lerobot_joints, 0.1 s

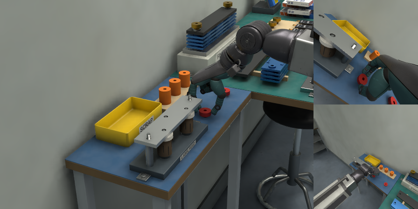R joints -11 96 37 4 -59 -6, 657 145 22, 0 0 -100, 96 28 0, 31, tips 14 25 121, 25 72 123, 6 71 123, -8 28 65, -17 31 56. Torso joints 465. Base. Camera -22 962 575, 65 -61 -45, -70 -71 -4
{"j1.pos": -11.0, "j2.pos": 96.3, "j3.pos": 37.3, "j4.pos": 3.9, "j5.pos": -59.4, "j6.pos": -6.3, "grip.pos": 34, "thumb_x.pos": 14.3, "thumb_y.pos": 24.9, "thumb_z.pos": 121.4, "index_x.pos": 24.5, "index_y.pos": 71.9, "index_z.pos": 122.9, "middle_x.pos": 6.3, "middle_y.pos": 70.7, "middle_z.pos": 122.8, "ring_x.pos": -7.6, "ring_y.pos": 28.3, "ring_z.pos": 64.9, "little_x.pos": -16.6, "little_y.pos": 30.6, "little_z.pos": 56.5, "t1.pos": 464.8, "forward.pos": 0.0, "left.pos": 0.0, "turn_left.pos": 0.0}

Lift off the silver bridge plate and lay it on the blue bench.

{"j1.pos": -11.1, "j2.pos": 99.5, "j3.pos": 40.8, "j4.pos": 3.7, "j5.pos": -62.6, "j6.pos": -6.0, "grip.pos": 55, "thumb_x.pos": 15.4, "thumb_y.pos": 13.7, "thumb_z.pos": 121.5, "index_x.pos": 23.5, "index_y.pos": 82.6, "index_z.pos": 122.9, "middle_x.pos": 6.3, "middle_y.pos": 81.3, "middle_z.pos": 122.8, "ring_x.pos": -8.1, "ring_y.pos": 29.3, "ring_z.pos": 70.7, "little_x.pos": -17.6, "little_y.pos": 30.5, "little_z.pos": 64.2, "t1.pos": 464.9, "forward.pos": 0.0, "left.pos": 0.0, "turn_left.pos": 0.0}
